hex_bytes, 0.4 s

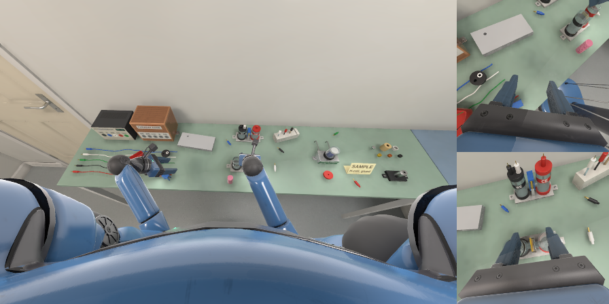R 100 710 394, 4 76 64, 100 0 -6, 52. L -280 685 326, 48 79 37, 62 -1 -78, 60. Base. Camera 832, 0 86 51, 100 0 0

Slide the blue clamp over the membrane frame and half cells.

8BDC3E9066AD7FC99F2C16747987E99C471D5335C5800800800
